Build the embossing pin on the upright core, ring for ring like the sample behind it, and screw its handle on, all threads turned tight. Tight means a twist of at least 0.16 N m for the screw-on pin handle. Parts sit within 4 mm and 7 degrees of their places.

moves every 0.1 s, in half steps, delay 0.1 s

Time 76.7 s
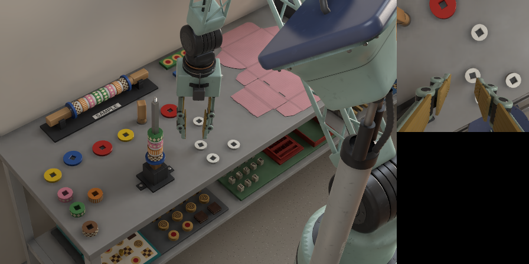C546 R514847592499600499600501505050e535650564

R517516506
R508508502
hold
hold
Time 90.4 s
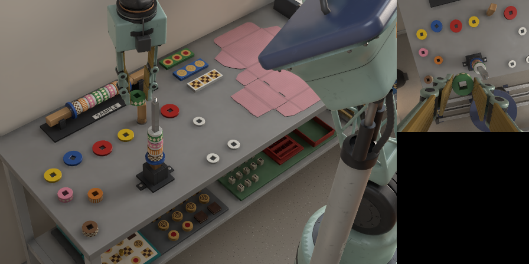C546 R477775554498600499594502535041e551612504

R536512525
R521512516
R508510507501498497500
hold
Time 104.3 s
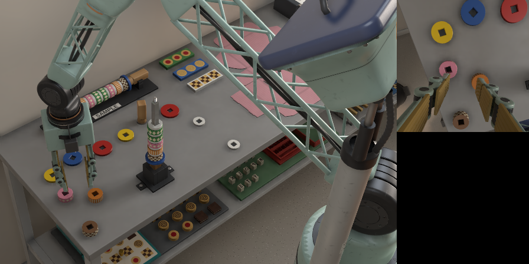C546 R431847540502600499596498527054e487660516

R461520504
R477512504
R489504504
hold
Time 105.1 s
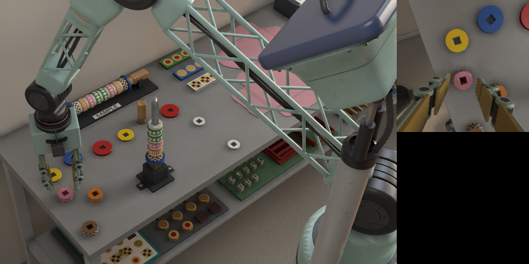C546 R424851540500600500596500527054e481666517

R500510500
R500518500
R500526500
R500526500
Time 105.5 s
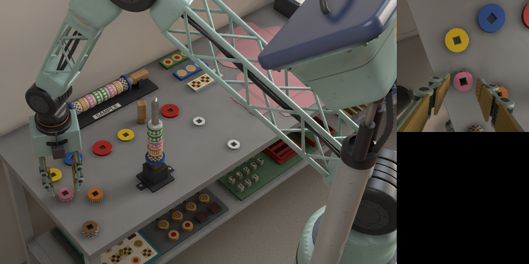C546 R424853540500600500596500527054e481668517

R500524500
R500518500
R500510500
R500506500501500502481
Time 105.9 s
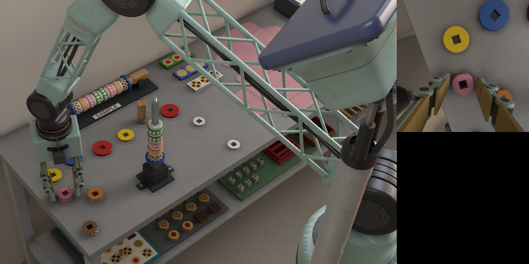C546 R424858540500600500596500527054e478671518

R502504499
hold
R498502501
hold
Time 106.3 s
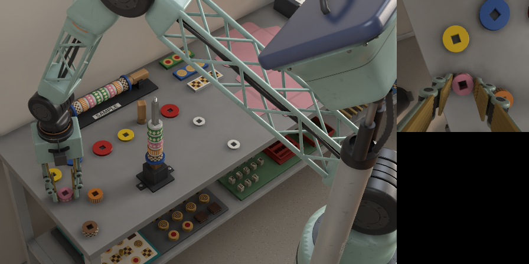C546 R424859540500600500596500527041e478672518

hold
hold
R500500500500500500493
R500500500500500500504
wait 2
R500488500
R500470500
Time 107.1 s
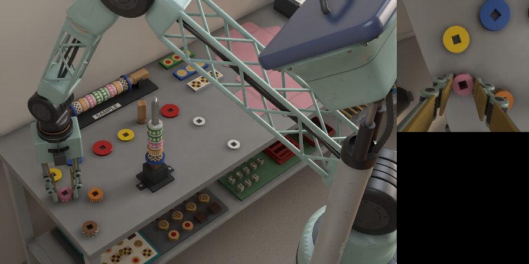C546 R424859540500600500596500527041e478672518

R503442501
R505418501499500498500
R513402502
R519396505
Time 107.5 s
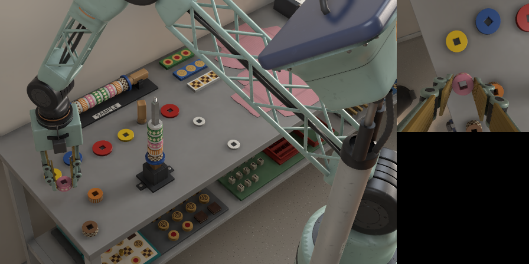C546 R424844541499600500596501527041e484663516

R527396510
R535398512
R542402513498498497500
R549404516
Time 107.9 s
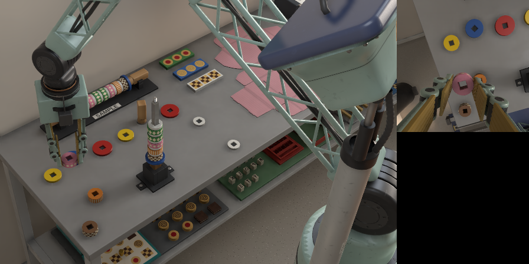C546 R431822543499600500596501527041e498647513

R554406517
R558408520
R563412521500498496500
R566418522
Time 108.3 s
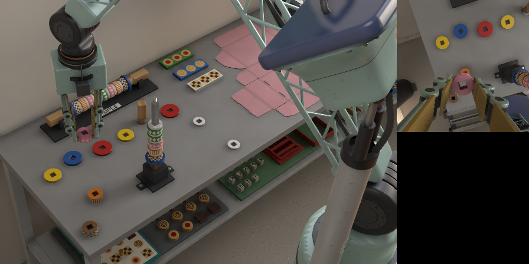C546 R443801546498600500596502528041e514633511

R571420523
R575424526
R581430527
R585438527500498496500
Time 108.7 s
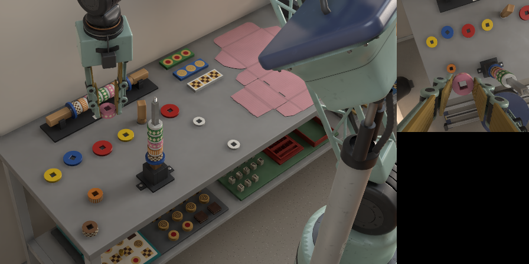C546 R458784551498600500596502529041e532621508

R589450529
R592466530
R581488527
R565506520
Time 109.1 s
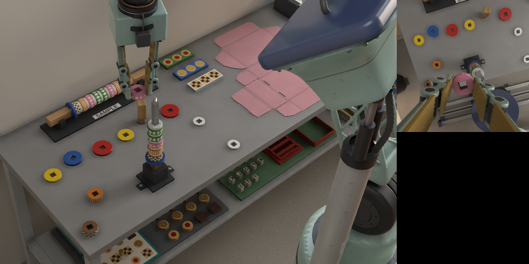C546 R477774557498600499596502530041e549613505

R543514514
R526512508
R511508503501498497500
R503504501
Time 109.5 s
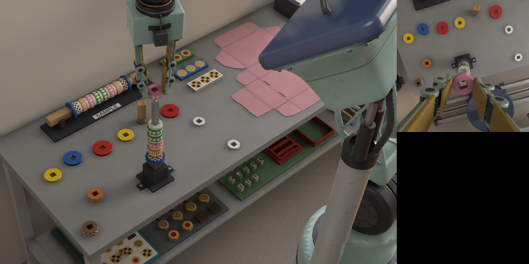C546 R486777560500600499595501530041e554612506

hold
hold
R498510501
R498520501
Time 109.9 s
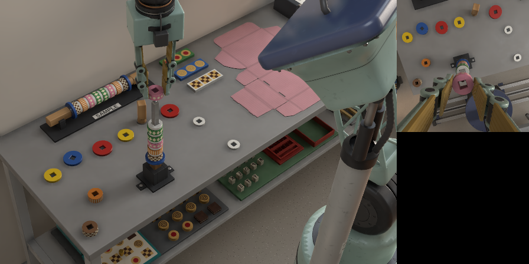C546 R486777560500600500595500530041e553612506

R499526503
R500528500
R500534500
R500542500
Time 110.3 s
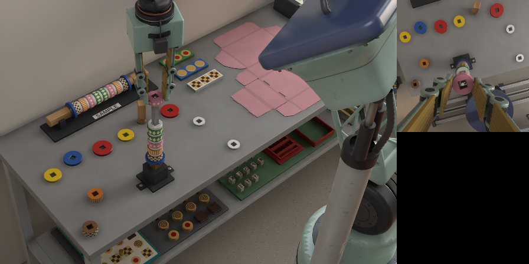C546 R486783560500600499595500530041e550614509

R500552500
R500562500
R500556500
R500542500
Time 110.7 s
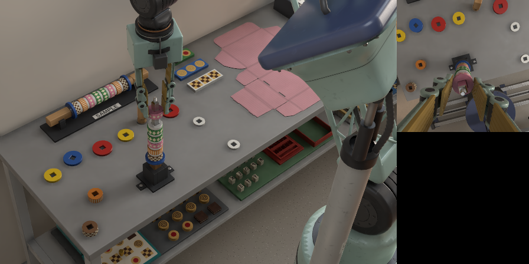C546 R485795560500600499595500530041e544618514

R502528499
R500520500
R500512500
R500508500500500500513
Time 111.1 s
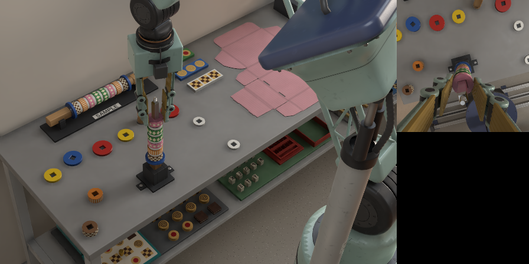C546 R486801560500600500595500530041e540621518

R500504500
R500504500
hold
hold
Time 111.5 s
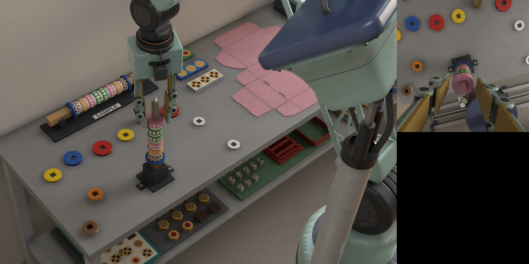C546 R486803560500600500595500530054e539621518

hold
hold
hold
R496506509
R492514521
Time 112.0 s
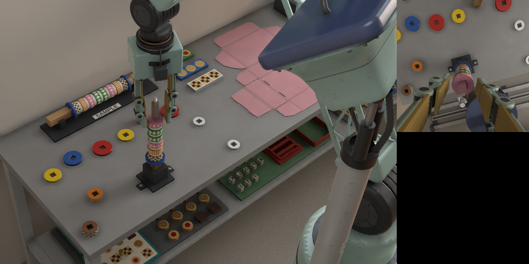C546 R486802560500600500595500530054e539621518

R489528541
R494540557
R503554572
R512558576501500502496
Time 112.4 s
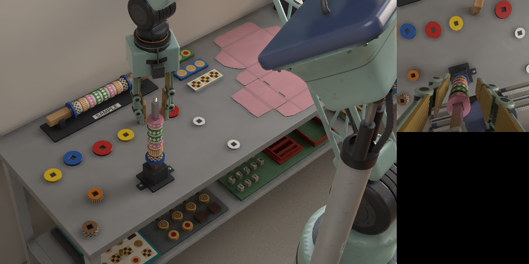C546 R484810570501600499595500530054e535626526

R522560577
R533560576
R540560572
R545560569
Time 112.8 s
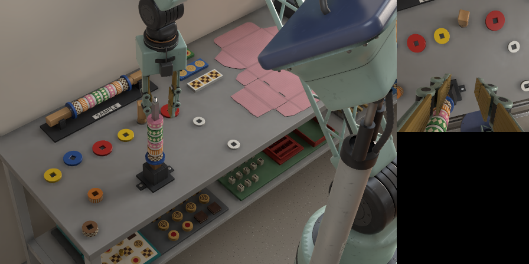C546 R489823587500600498595501530050e531636542

R551558568504498500500
R554556568
R556556564
R557556562
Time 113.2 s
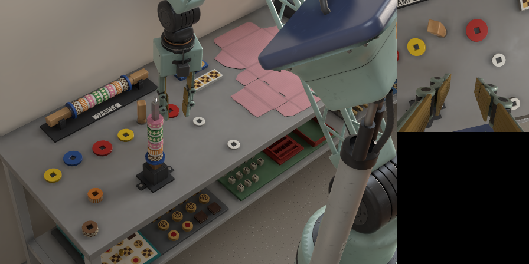C546 R500836602500600498595501531050e533646557

R558554559
R556550556
R548542546
R537532536
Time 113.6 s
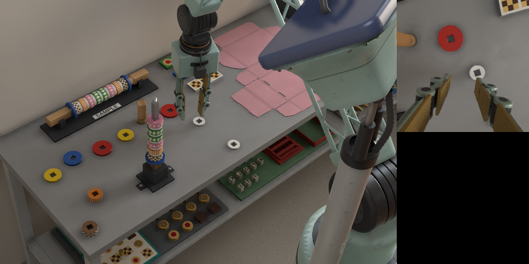C546 R512847614499600498595501531050e538655571

R526520524
R516512516
R507504505
R503502501
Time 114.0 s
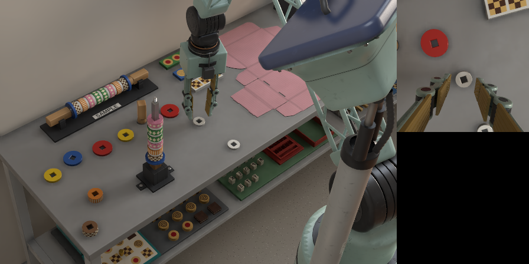C546 R517852619499600499595501531050e541659577

hold
hold
R500508500
R500518500
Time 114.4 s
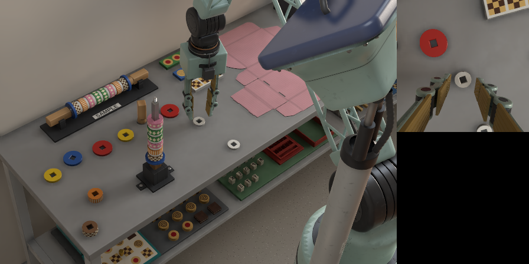C546 R517852619500600500595500531050e541659577

R500526500
R502526499
R500522500
R500516500
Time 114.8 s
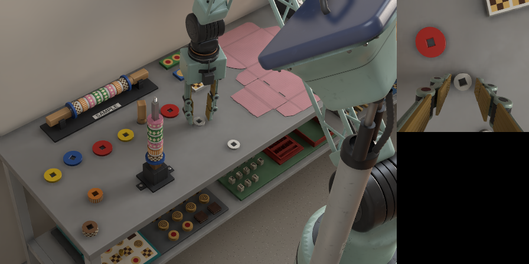C546 R517857619500600499595500531050e540663580

R500510500
R500508500500500500481
hold
R500502500
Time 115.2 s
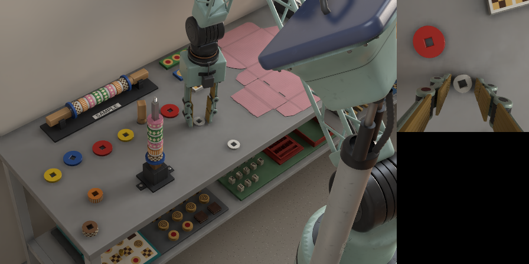C546 R517859619500600499595500531048e539665581

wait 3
R500500500500500500493
R500502500500500500504
hold
hold
R500488500
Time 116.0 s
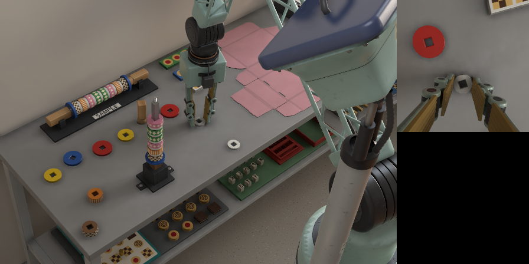C546 R517860619500600500595500531037e539665581

R499470498
R498442497
R495420496
R489402490500502500500
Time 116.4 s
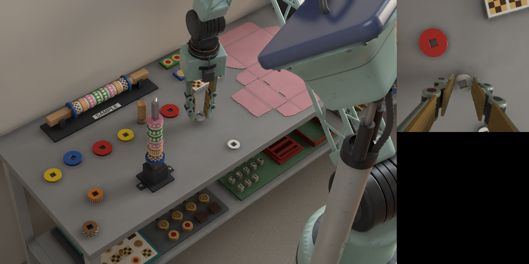C546 R517851619500600500595500531037e541660578

R482398485
R474400476497502499500
R468400470
R463404464497502499500
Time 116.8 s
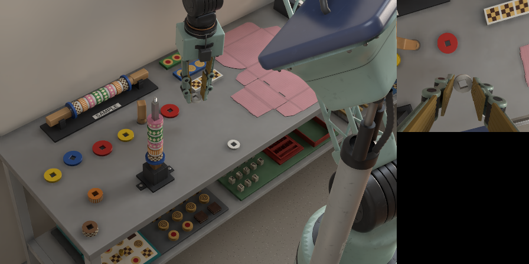C546 R513828615499600501595500530037e545645564

R460408459497502499500
R457412454497504499500
R455414450
R453418447497502499500
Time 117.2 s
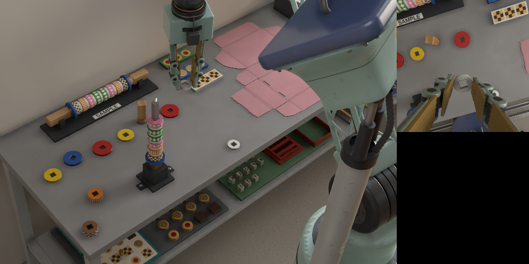C546 R504808605500600501596500528037e547632547

R451422443
R452426438496502500500
R453430432
R456434424497502502500
